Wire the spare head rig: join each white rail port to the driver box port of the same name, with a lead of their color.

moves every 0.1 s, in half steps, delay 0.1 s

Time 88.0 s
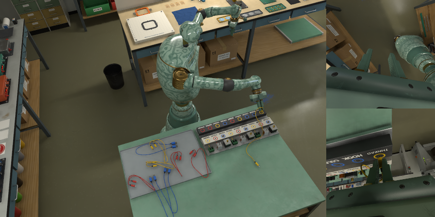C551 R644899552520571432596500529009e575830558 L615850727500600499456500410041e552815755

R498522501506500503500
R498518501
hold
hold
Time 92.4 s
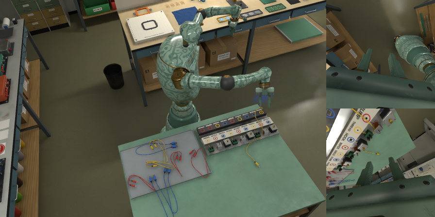C551 R634857523501578437593477472040e568801531 L616850727500600499456499410041e552815755

R473516408506562440500
R474514414509562441500e449512430
R475514416510562442500e448514437
R473514417512562441500e445516441
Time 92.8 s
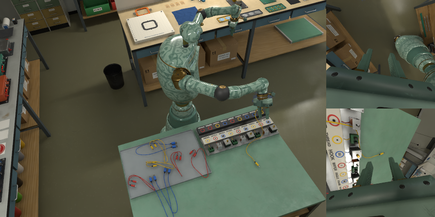C551 R629860503508579439556446437040e557803514 L616850727500600499456500410041e552815755

R475514420513560443500e449518448
R478512421514562442500e448518453
R475518420515562444500e447528456
R476520418518562445500e446536459
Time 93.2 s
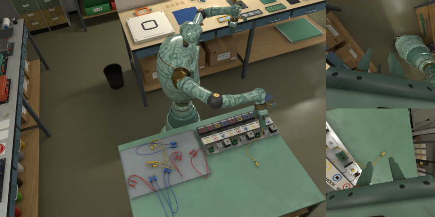C551 R623864486514580442498442419040e546807502 L615850727500600499456500410041e552815755

R476526418518562445500
R476538418521562446500
R478554421522562447500
R480576433521558450500
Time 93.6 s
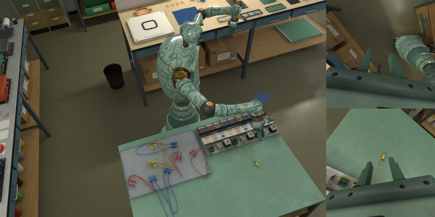C551 R619869469521581445443465426040e536815495 L615850727500600499456500410041e552815755

R484592449519554456500
R490590469515538469500
R495580482508522482500
R498562492504508491500
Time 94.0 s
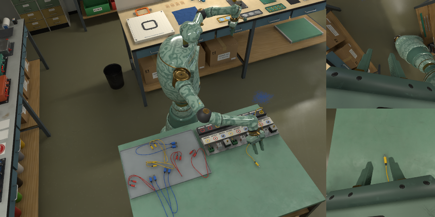C551 R615886457526581448413496450040e531826493 L615850727500600499456500410041e552815755

R499542498
R499522503
hold
hold
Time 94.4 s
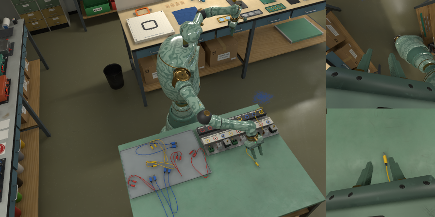C551 R615896456527581448411500454040e531831494 L615850727500600500456500410041e552815755

R500498500
R499500498
R496502493
R493506488
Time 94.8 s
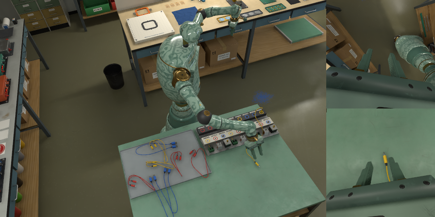C551 R615896456527581448411500453040e532831494 L615850727500600500456500410041e552815755

R491506484
R492506486497498499500
hold
R497500499500500500500
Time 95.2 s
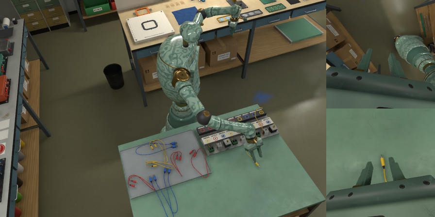C551 R613898453528581448412500453040e531831494 L615850727500600500456500410041e552815755

hold
hold
R501512497500500500478
R503526494
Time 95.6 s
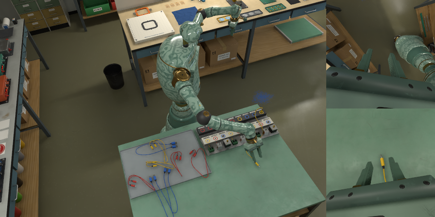C551 R613898453528581448412500453040e530831494 L615850727500600500456500410041e552815755

R505540493500498500500
R503546494
R501544497
R500536500
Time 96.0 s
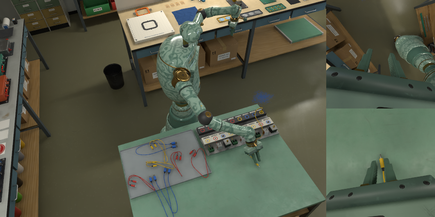C551 R614907452528581448412500452018e533835496 L615850727500600500456500410041e552815755

R500528500
R500520500
R498510501
hold
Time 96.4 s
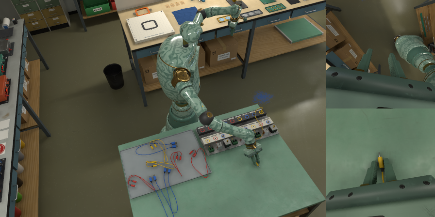C551 R614912451528581448412500452018e535839498 L615850727500600500456500410041e552815755

hold
R498500501502500499482
hold
hold
hold
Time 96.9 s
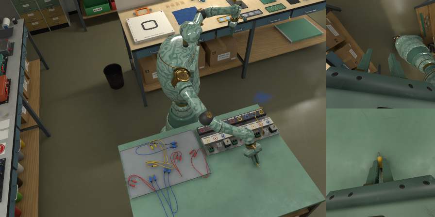C551 R614912451528581448412500452010e535839498 L615850727500600500456500410041e552815755

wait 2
R500482500
R500464500
R500440500497496504500
R500422504494490510500
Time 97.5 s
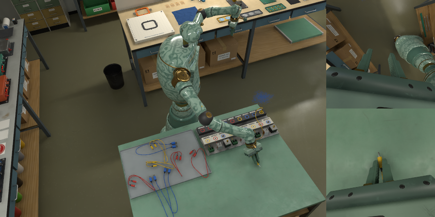C551 R614908452528581449412500452010e534837497 L616850727500600500456500410041e552815755

R499398512486474524500
R501384522475458538500
R503382535468444551500e508426493
R504388550467438561500
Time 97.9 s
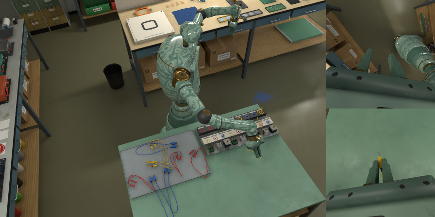C551 R615889454525580445423482439010e531827493 L615850727500600500456500410041e552815755

R507408564467436565500
R509430579471436568500e542436523
R512454589472436570500e553432535
R512472594473438572500
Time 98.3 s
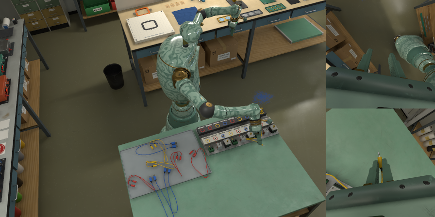C551 R616870467517576437474442423010e537813495 L615850727500600500456500410041e552815755

R511486596474440573500
R512494598477442576500
R513498600480444577500
R514500602482446576500
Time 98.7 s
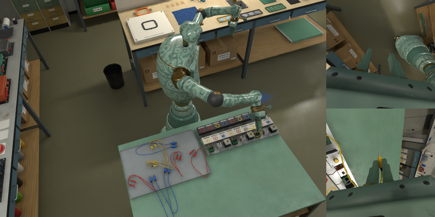C551 R619866487509570429540432438010e550802506 L615850727500600500456500410041e552815755

R512510607485446578500e570492587
R512524607488448579500
R512556594491454575500
R509580572490460567500
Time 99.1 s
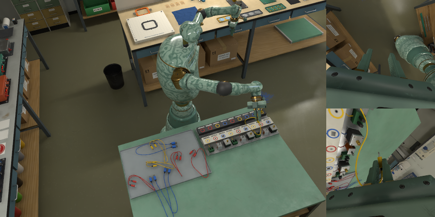C551 R622869509500564423589464471010e564800524 L615850727500600500456500410041e552815755

R504586546496472548500
R503576526499482528500
R500560509499492512500
R499542503
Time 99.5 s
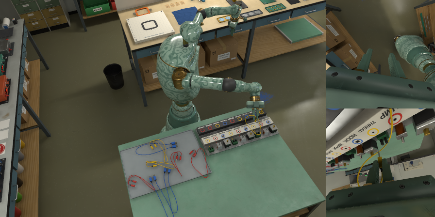C551 R623885520495559419600499492010e573811539 L616850727500600500456500410041e552815755

R500520500
R498506501
hold
hold
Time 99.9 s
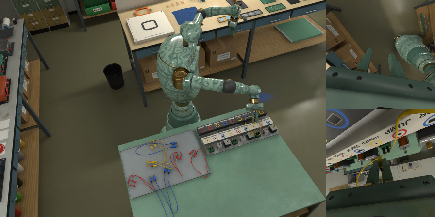C551 R623891521495558419600500493010e573816541 L616850727500600500456500410041e552815755

hold
hold
R500508500
R498518501
R498522501
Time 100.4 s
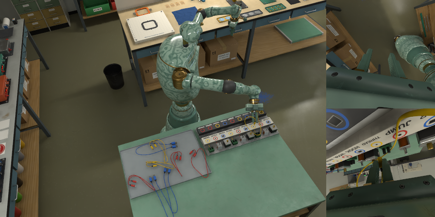C551 R623892521495559419600500493010e573816541 L615850727500600500456500410041e552815755

R498520501
R498516501
R498512501
R500510500
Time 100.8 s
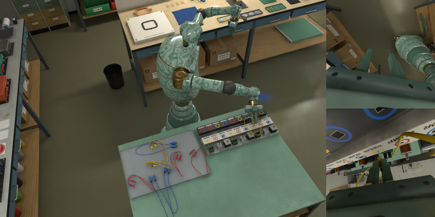C551 R623896521495558419600500493010e573820542 L615850727500600500456500410041e552815755

R500508500
R500506500
hold
hold
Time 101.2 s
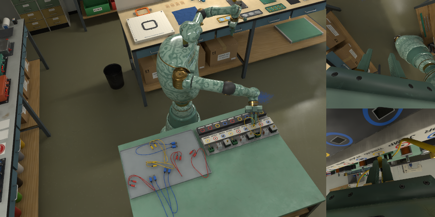C551 R623897521495558419600500493010e574821543 L615850727500600499456500410041e552815755

hold
R500508500503498501500
R500512500
R500520500504500500500
R500522500
R499526498506500499500
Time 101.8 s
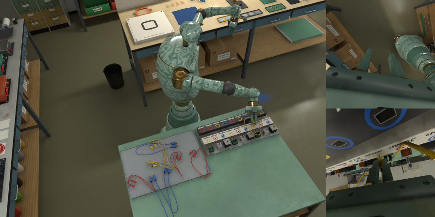C551 R623899521495558419600500493010e574822543 L615850727500600499456500410041e552815755

R499526498
hold
R499518498
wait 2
R500510500503498501500
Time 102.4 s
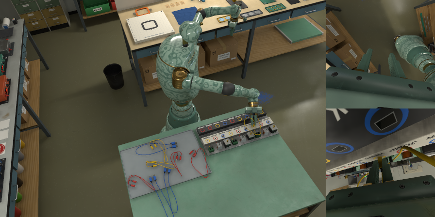C551 R623900521495559419600499493010e573824543 L615850727500600499456500410041e552815755

R500502500
R500498500501500502500
R500494500500500500500
hold
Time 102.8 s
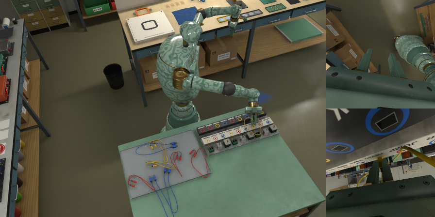C551 R623900521494559419600500493010e574823543 L616850727500600500456500410041e552815755

hold
R500496500500500500530
R500498500
hold
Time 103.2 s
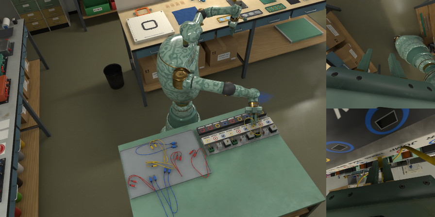C551 R623900521495559420600500494027e573823543 L615850727500600500456500410041e552815755

R497500504
R499486512
R499470523499500498500
R501450536502502492500
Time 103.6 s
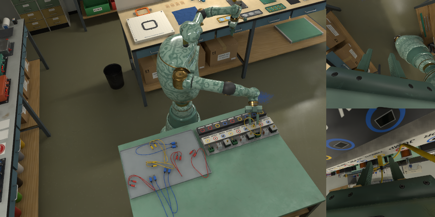C551 R623898522495559419600500494040e574822543 L616850727500600500456500410041e552815755

R500436538509504484500e497446481
R502430529520510466500
R500434513532516449500
R499440503540520440500
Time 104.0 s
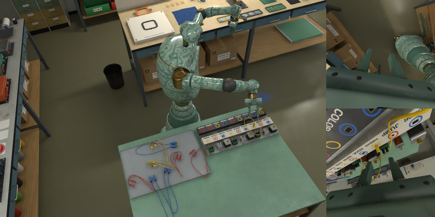C551 R624885529503567426598483488040e572811539 L616850727500600499456499410041e552815755

R496446497544522442500
R492452493548524447500
R489458488550526450500
R483466482552528454500
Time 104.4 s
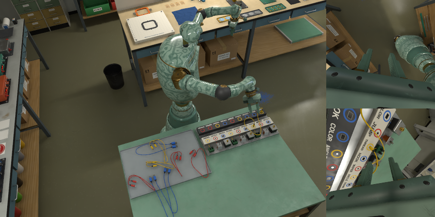C551 R623874529523583449581454463040e560803517 L616850727500600499456499410041e552815755

R479474477554530457500
R474480473559530462500
R470486470562530467500
R470492469564530472500
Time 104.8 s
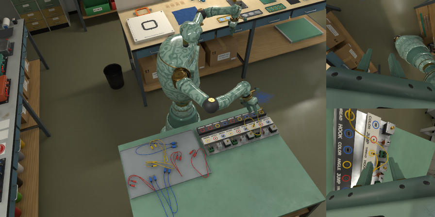C551 R618869524541588477555456429040e540809498 L615850727500600499456499410041e552815755

R467496468563528478500
R466498466559526482500
R467498468551520486500
R474496473538516491500
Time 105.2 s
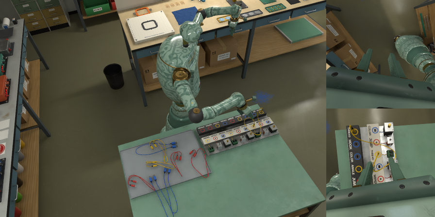C551 R611868517553585505533485407040e518817488 L615850727500600499456500410041e552815755

R480498479527510495500
R489500488515504499500
hold
R500498500500500500500
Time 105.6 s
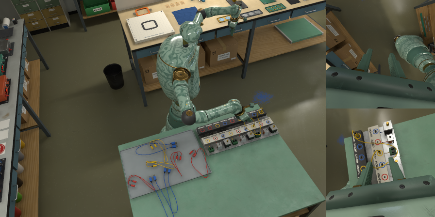C551 R608867513557581516527501404040e507819486 L615850727500600499456500410041e552815755

hold
hold
hold
B500500496
B501501489
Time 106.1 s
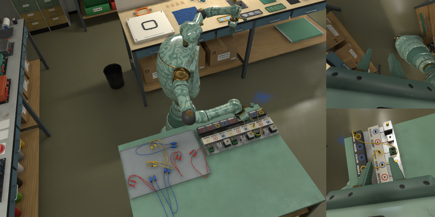C551 R608867513557581516527500404040e507819486 L615850727500600500456500410041e552815755

B501502480
B501503472
B501503464
B502504456
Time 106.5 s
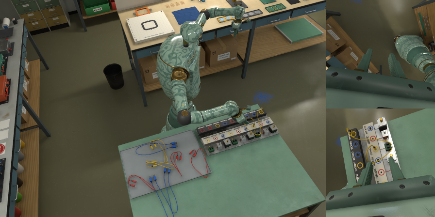C551 R601867507558581512520500402040e501819486 L622850720500600499450500413041e559815753

B502505449
B503505442
B503506436
B503506431
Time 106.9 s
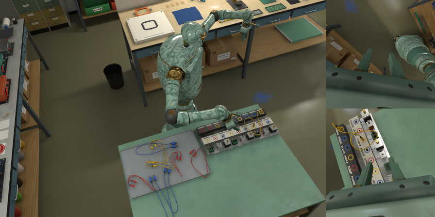C551 R583867495559581503505500400040e482819489 L637850702500600499438500422041e578815744

B503506427
R498500501 B503507422
B504508418
B504508415
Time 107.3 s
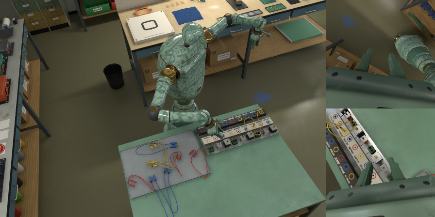C551 R555867482558581490483500401040e456819498 L652850673500600500422500437041e603815728

B504507415
B504507413
B504507413
B504508414
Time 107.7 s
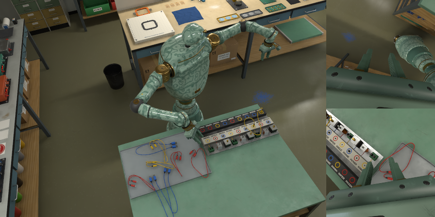C551 R520867475554581476459500409040e428819515 L662850636500600500409500458041e628815701

B504508416
B503507418
B503507422
B503507425
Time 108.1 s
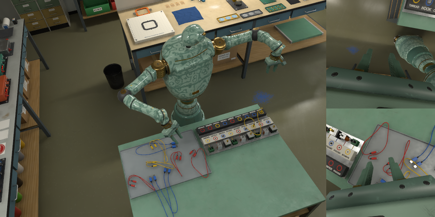C551 R486867477546581464438500421040e406819539 L662850599500600500402499482041e645815671

B503506431
B503505435
B503505442
B502505448
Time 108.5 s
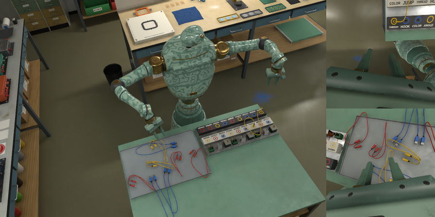C551 R459867485538581455424500435040e392819562 L655850569500600500400500501041e653815642

B502504455
B502503463
B501503471
B500502479
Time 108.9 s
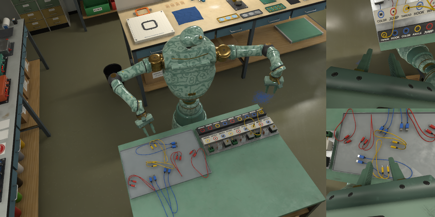C551 R443867493533581451417500445040e386819578 L648850552500600500401500514041e655815623

B500501488
hold
hold
R498512501
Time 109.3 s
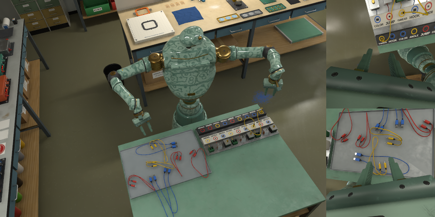C551 R439867495531581450415500447040e384819584 L646850548500600500401500517041e655815617

R496526505
R496544505500502500500
R497558504
R499574503500504500500
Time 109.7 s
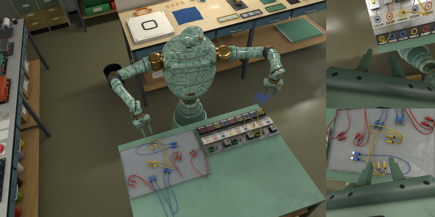C551 R438874495531581450415500448040e384820584 L646850548500600500401500517041e655815617

R500580500500504500500
R500576500
R498564501500502500500
R498548501
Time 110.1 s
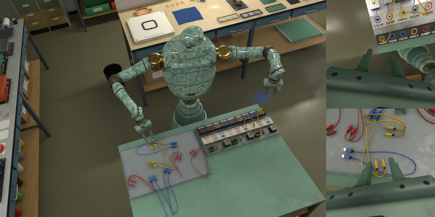C551 R438890495530581450414500449040e385825582 L646850548500600500401500517041e655815617

R499534503500502500500
R499516503
hold
hold
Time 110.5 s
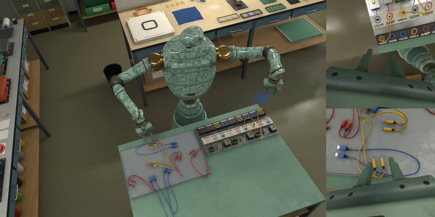C551 R438896496529581449413500450040e386827581 L646850548500600500401500517041e655815617

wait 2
R503512496500500500478
R504528495
R506544494
R503550494
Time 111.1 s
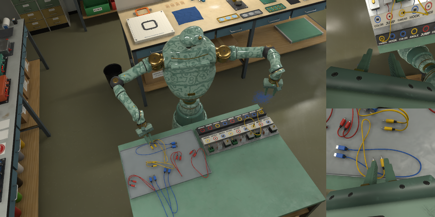C551 R439899495529581449413500450018e387828580 L646850548500600500401500517041e655815617

R503548496e510514485
R500538500497500499500
R500528500
R499522503
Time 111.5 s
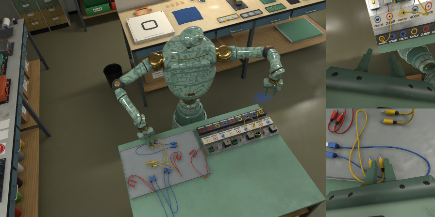C551 R439908494529581449413500450018e389832577 L646850548500600500401500517041e655815617

R500512500
R500504500
hold
hold
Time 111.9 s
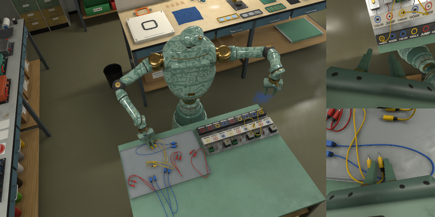C551 R439911494530580448413500450017e390833577 L646850548500600500401500517041e655815617

R500502500502500499482
R500500500
hold
hold
hold
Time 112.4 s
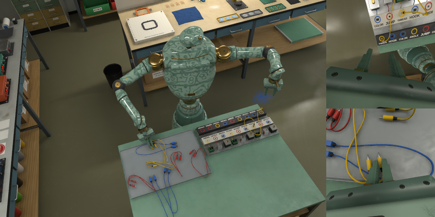C551 R439911494530581449413500450009e390833577 L646850548500600500401500517041e655815617

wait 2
R501490502
R501480502
R500466500
R497458499
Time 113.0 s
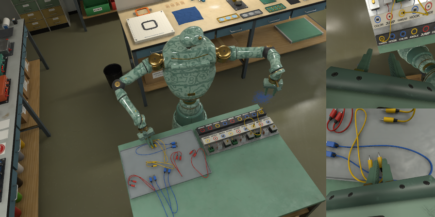C551 R439908494530581449413500450009e389832577 L646850548500600500401500517041e655815617

R497446499499498503500
R499438498496496509500
R496428497489490522500
R496420497482484535500
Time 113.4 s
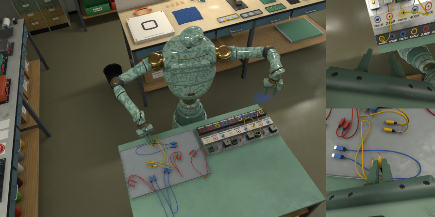C551 R439897494527581448414496449009e387828579 L646850548500600500401500517041e655815617

R491408496478476553500
R490398494474470566500
R487386493475466577500e502458487
R487374493478466582500
